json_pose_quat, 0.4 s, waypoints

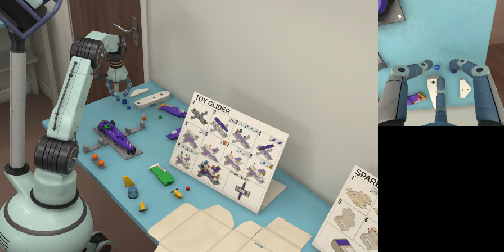R 431 384 74, 0 -1 -100, 63 78 -1, 38, tips 0 -26 147, 24 14 147, -24 14 146. Base. Camera -536 -1372 1300, 50 65 -57, 79 -61 0
{"arm": {"position": [0.431, 0.384, 0.074], "rotation": [0.000, -0.332, -0.943, 0.003], "gripper": 0.038, "thumb": [0.000, -0.026, 0.147], "index": [0.024, 0.014, 0.147], "middle": [-0.024, 0.014, 0.146]}, "base": [0.000, 0.000, 0.000]}

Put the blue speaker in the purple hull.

{"arm": {"position": [0.471, 0.412, 0.056], "rotation": [0.001, -0.276, -0.961, 0.002], "gripper": 0.035, "index": [0.021, 0.013, 0.146], "middle": [-0.022, 0.013, 0.146]}}
